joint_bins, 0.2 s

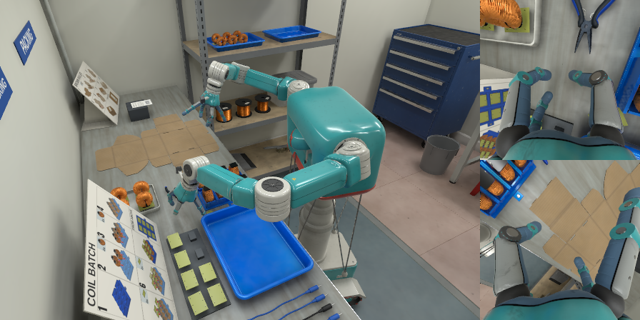R joints 89 61 -51 108 -93 95 -39, 502 -195 1007, 36 10 -93, 27 -96 0, 75, tips 0 -44 123, 96 0 108, 0 44 123, -96 0 108. L joints 88 46 -77 82 -100 63 -57, 627 152 843, 38 -17 -91, -40 -92 0, 39, tips 0 27 123, 26 0 123, 0 -26 123, -102 0 103. Torso joints 322. Base. Camera 510 957 1604, -11 -81 -58, -99 15 -2

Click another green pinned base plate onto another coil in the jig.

128 128 128 128 128 128 128 153 128 128 128 128 128 128 128 128 128 128 128 128 127 128 128 129 127 127 129 80 128 128 128 128 128 128 128 128 128 128 128 128 128 128 128 128
